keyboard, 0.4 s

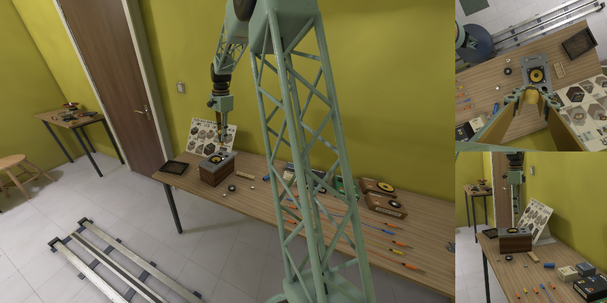R -35 409 816, 0 100 0, -57 0 83, 30. Base. Head -24 32. Camera 722, 0 54 84, 100 0 0

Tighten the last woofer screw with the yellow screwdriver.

> a1 f3 w1 e23 x8
